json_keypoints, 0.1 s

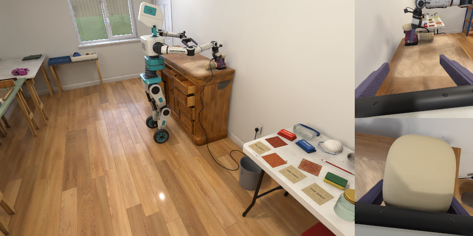R 696 -348 977, 37 1 -93, 2 -100 0, 98. L 593 152 1124, 16 -94 -31, -99 -17 -1, 128. Base. Camera -571 -2288 1669, 30 80 -52, 93 -37 -4
{"right": {"points": [652.2, -349.1, 1088.7, 695.1, -288.9, 977.4, 697.6, -406.4, 976.8]}, "left": {"points": [573.4, 264.9, 1161.2, 520.3, 139.9, 1123.5, 666.1, 165.0, 1125.1]}, "base": [0.0, 0.0, 0.000]}

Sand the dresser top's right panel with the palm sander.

{"right": {"points": [653.7, -360.1, 1064.2, 693.2, -305.5, 951.3, 695.1, -413.2, 951.2]}, "left": {"points": [576.9, 262.7, 1159.5, 523.6, 137.8, 1121.7, 669.4, 162.8, 1122.7]}}
